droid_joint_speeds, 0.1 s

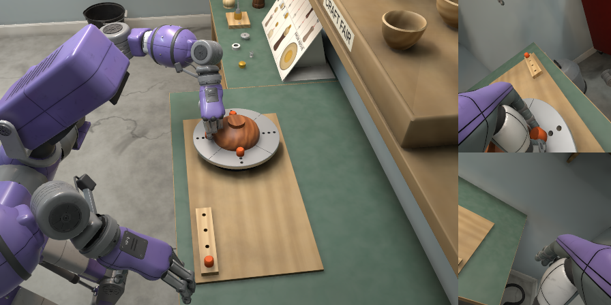R joints 43 119 23 128 107 -70 47, 405 -265 262, 0 0 -100, 100 0 0, 96, tips 15 -12 123, 21 106 124, 4 106 125, -13 107 122. L joints 117 86 -77 108 121 -74 -56, 422 315 81, 0 0 -100, -25 97 0, 8, tips 15 -30 124, 15 -61 125, 7 -45 63, -10 -43 56. Torso joints 328. Base. Camera 564 -655 949, -6 72 -70, 100 9 0

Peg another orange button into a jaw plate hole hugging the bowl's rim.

[-0.02, 0.01, 0.01, -0.01, 0.00, 0.01, 0.00, 0.00, 0.000, 0.000, 0.000, 0.000, 0.000, 0.000, 0.000, 0.000, 0.000, 0.000, 0.000, 0.000, -0.04, -0.01, -0.02, -0.01, -0.01, 0.04, -0.03, 1.00, -0.003, -0.010, -0.004, 0.000, 0.000, 0.000, 0.000, 0.000, 0.000, 0.000, 0.000, 0.000, 0.000, 0.000, 0.000, 0.00]
